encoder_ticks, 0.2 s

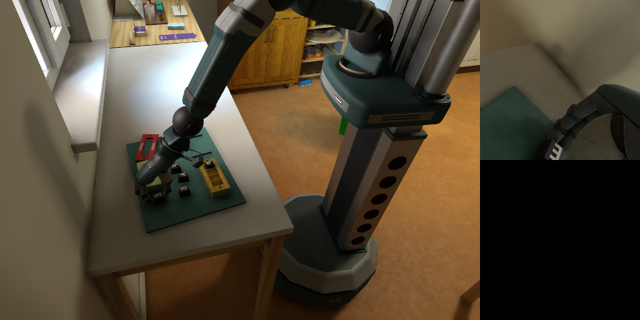R joints -18 60 88 -5 1, 671 215 832, 0 1 -100, 96 30 0, 24, tips 15 24 125, 21 63 126, 4 64 126. Torso joints 702. Camera 542 796 1479, -12 -73 -67, -99 14 3
1843,2734,3045,1992,2059,24,15,24,125,21,63,126,4,64,126,702

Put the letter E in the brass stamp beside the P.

1844,2735,3045,1992,2058,6,15,28,125,21,57,126,4,58,126,702
